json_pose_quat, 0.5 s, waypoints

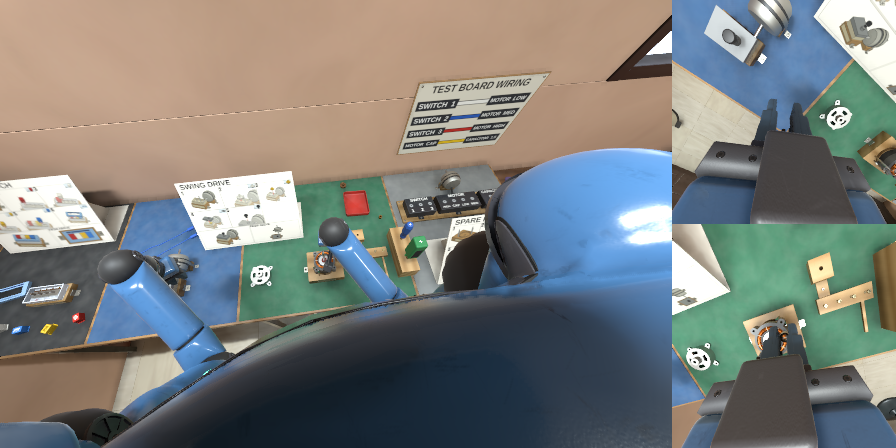R 393 -148 1025, 29 -12 -95, -40 -92 0, 13. L 461 353 1049, 20 5 -98, 21 -98 0, 22. Base. Camera 90 -27 1740, 45 -19 -87, -39 -92 0
{"right": {"position": [0.393, -0.148, 1.025], "rotation": [0.031, 0.967, -0.202, 0.155], "gripper": 0.013}, "left": {"position": [0.461, 0.353, 1.049], "rotation": [0.013, -0.989, -0.105, -0.105], "gripper": 0.022}, "base": [0.000, 0.000, 0.000]}

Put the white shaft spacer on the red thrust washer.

{"right": {"position": [0.379, -0.100, 1.026], "rotation": [0.016, 0.978, -0.127, 0.163], "gripper": 0.000}, "left": {"position": [0.461, 0.354, 1.048], "rotation": [0.013, -0.989, -0.106, -0.105]}}
